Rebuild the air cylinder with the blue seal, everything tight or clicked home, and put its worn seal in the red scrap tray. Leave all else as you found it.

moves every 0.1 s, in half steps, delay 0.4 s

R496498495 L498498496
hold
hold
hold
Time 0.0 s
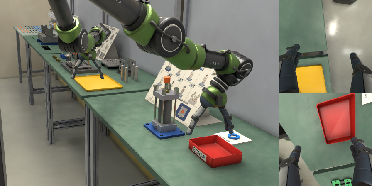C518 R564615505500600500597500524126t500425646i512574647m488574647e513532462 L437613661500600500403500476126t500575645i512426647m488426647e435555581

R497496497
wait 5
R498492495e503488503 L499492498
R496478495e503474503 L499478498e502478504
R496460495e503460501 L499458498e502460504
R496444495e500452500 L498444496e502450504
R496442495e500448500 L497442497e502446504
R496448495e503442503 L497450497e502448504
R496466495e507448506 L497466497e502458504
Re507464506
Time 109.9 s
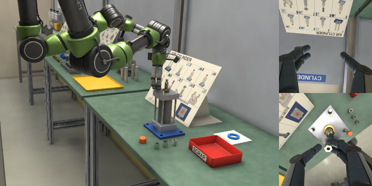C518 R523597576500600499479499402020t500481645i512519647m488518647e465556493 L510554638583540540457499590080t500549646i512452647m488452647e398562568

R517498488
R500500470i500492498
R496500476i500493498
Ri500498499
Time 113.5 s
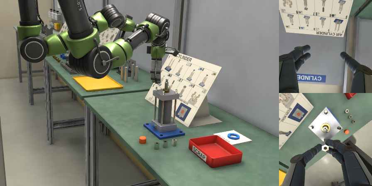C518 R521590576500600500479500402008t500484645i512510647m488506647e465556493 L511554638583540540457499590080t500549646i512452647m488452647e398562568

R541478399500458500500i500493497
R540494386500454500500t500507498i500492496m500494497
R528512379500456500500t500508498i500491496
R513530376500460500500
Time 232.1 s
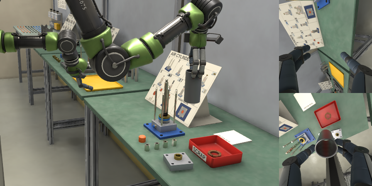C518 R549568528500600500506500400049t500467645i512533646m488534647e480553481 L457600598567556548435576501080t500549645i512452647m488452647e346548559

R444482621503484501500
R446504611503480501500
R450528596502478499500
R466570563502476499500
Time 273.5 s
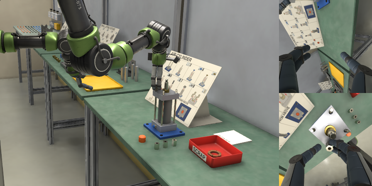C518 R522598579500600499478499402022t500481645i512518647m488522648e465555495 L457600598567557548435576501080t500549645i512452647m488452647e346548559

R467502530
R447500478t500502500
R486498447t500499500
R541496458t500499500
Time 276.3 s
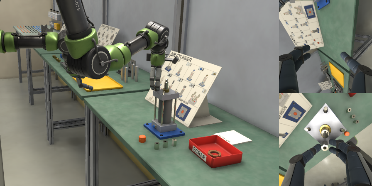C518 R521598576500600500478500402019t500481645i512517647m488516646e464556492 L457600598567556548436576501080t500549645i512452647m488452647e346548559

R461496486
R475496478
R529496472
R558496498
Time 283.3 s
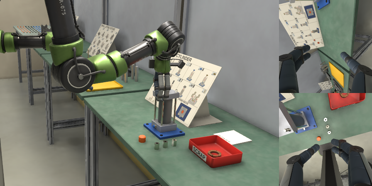C518 R522597534500600501525501403031t500475645i512523647m488524647e454561473 L457600598567556548436576501080t500549645i512452647m488452647e346549559

R499600494
R498580496
R498548496
hold
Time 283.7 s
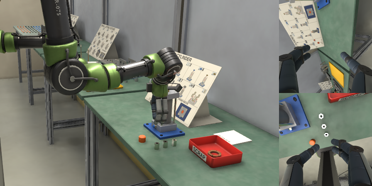C518 R521618530499600500527500404031t500475645i512523647m488524647e451562471 L457600598567557548435576501080t500549645i512452647m488452647e346549559

R499504498
hold
hold
hold
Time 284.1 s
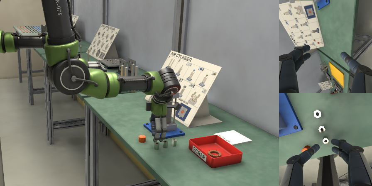C518 R521634529499600500527500404031t500475645i512523647m488524647e452562471 L458600598567557548435576501080t500549645i512452647m488452647e346549559

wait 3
R500498500
hold
hold
R498506501502486499500
R499514503502474499500
R499518503500464500500
R500520500500462500500
R498520501500460500500
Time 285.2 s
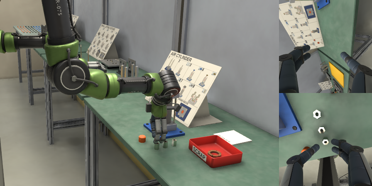C518 R521634529500600500527500404031t500475645i512523647m488524647e452562471 L457600598567556548435576501080t500549645i512452647m488452647e346549559

R500520500500460500500
R498518501500462500500
R500516500500464500500
R498512501500474500500
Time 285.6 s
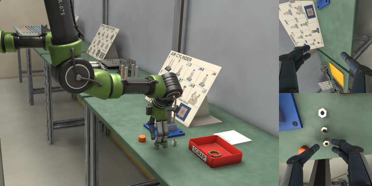C518 R521637530500600500543500410031t500475645i512523647m488524647e455561473 L457600598567556548435576501080t500549645i512452647m488452647e346549559

hold
hold
hold
hold
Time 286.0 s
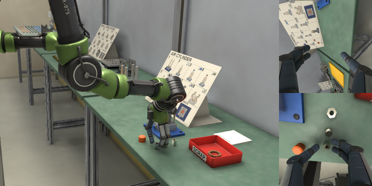C518 R521641530500600500563500422031t500475645i512523647m488524647e460560476 L458600598567557548435576501080t500549645i512452647m488452647e346549559

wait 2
R498498496t500505500i500495500m500495500
R498498495500502500500
Rt500505500i500495500m500495500
R497500497t500505500i500495500m500495500
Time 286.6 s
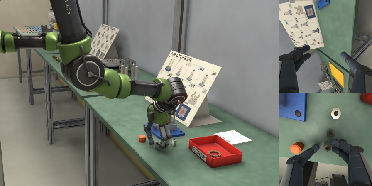C518 R521641530500600500568500426031t500475645i512523647m488524647e461560477 L457600598567557548435576501080t500549645i512452647m488452647e346549559

Rt500505500i500495500m500495500
Rt500505500i500495500m500495500
Rt500505500i500494500m500495500
Rt500505500m500495500
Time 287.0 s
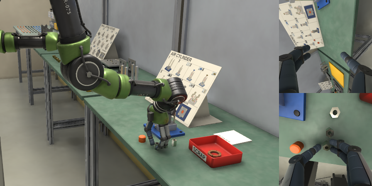C518 R521641530500600500567500426021t500481645i512518647m488519647e461560476 L458600598567557548435576501080t500549645i512452647m488452647e346549559

Rt500503499i500497499m500498499
Rt500508496i500494497m500495497
Rt500511494i500491495m500493496
Ri500491496
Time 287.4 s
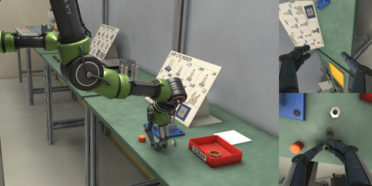C518 R521641530500600500567500426011t500486646i512513647m488513647e461560476 L458600598567557548435576501080t500549645i512452647m488452647e346549559

Rt500510496i500490496m500492497
hold
R499496498
R499494498
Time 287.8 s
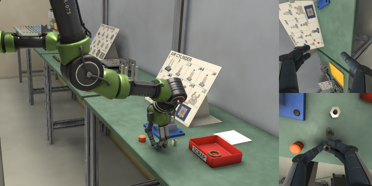C518 R521641530500600500567500426007t500488644i512512646m488512646e461560476 L458600598567557548435576501080t500549645i512452647m488452647e346549559

R499490498
R497482499
R497462499
R500438500500502500500
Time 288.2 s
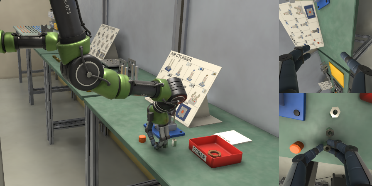C518 R521641530500600500567500426007t500488644i512512646m488512645e461560476 L458600598567557548435576501080t500549645i512452647m488452647e346549559

R509418505500508500500
R518410512500514500500
R528408518500520500500t500510496i500489496m500492497
R536408522500524500500t500509497i500490497m500492498
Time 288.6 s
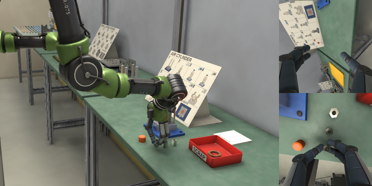C518 R521637530500600500567500426007t500488644i512512646m488512645e460560476 L458600598567557548435576501080t500549645i512452647m488452647e346549559

R539410524500528500500
R539410524500528500500i500490496
R539410524500528500500
R539408524500528500500
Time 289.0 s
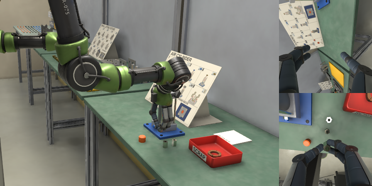C518 R524622532500600500560500420006t500488644i512512646m488512645e459560476 L457600598567556548436576501080t500549645i512452647m488452647e346549559

R539410529500528500500
R538414536500524500500
R532424549500518500500
R528436564
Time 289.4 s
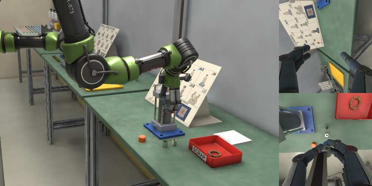C518 R532606536500600500546500411007t500488645i512512646m488511646e464559478 L458600598567557548435576501080t500549645i512452647m488452647e346549559

R520456581500502500500
R511472591502492499500
R506486598502486499500
R502496595502484499500t500511495m500492497
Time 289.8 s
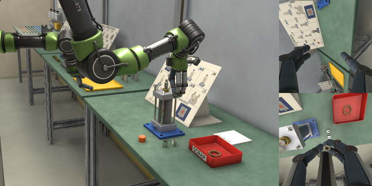C518 R538592543500600500533500406007t500488645i512512646m488511646e471556483 L458600598567557548435576501080t500549645i512452647m488452647e346549559

R501512576500486500500t500513494i500489495m500491496
R497526554500490500500t500514494i500488495m500490496
R497524528t500514493i500487494m500489495
hold
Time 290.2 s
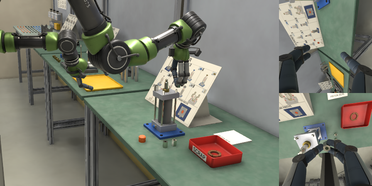C518 R541588559500600500538500407007t500488645i512512646m488511646e479551492 L458600598567557548435576501080t500549645i512452647m488452647e346548559

Rt500512495i500489495m500491496
R498498496t500509497i500491496m500493497
R498498496502500499500
hold
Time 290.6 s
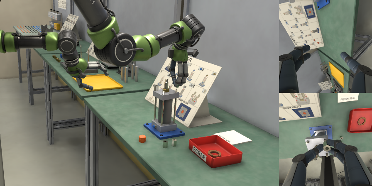C518 R541591569499600499543500410006t500489644i512511646m488511646e482547499 L458600598567557548435576501080t500549645i512452647m488452647e346548559

hold
R500506500
R501514502
R501518502
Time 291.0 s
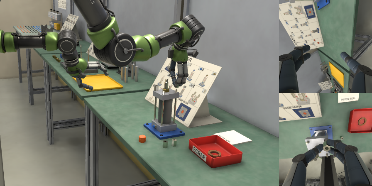C518 R541591569500600500543500410006t500488645i512512646m488511646e482547499 L457600598567556548436576501080t500549645i512452647m488452647e346548559

R498514501
R495508498
R494504496
R499502494
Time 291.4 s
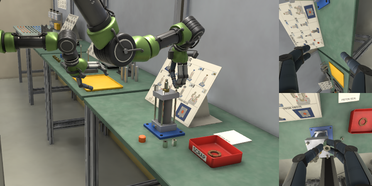C518 R541593569500600500543500410006t500488645i512512646m488511646e482547499 L457600598567557548435576501080t500549645i512452647m488452647e346548559

R504500494
R505500498
R505500502t500511495i500490496m500492497
R500500504499500498500t500512494i500489495m500491496
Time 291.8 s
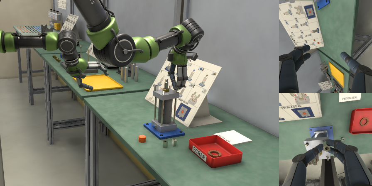C518 R541595569500600500543500410006t500488645i512511646m488511646e482548498 L458600598567557548435576501080t500549645i512452647m488452647e346548559

R495500502t500514494i500488495m500490496
R496504500i500487494m500489495
R498508495t500509496i500491496m500492497
R499512494
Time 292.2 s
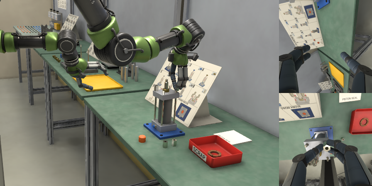C518 R542595569500600500543500410006t500488645i512511646m488511646e483547499 L457600598567556548436576501080t500549645i512452647m488452647e346548559

R500514496500504500500m500493497
R499510498500528500500
R499504498500556500500t500511496i500491496m500492497
R500502496500578500500t500513495i500490497m500491497
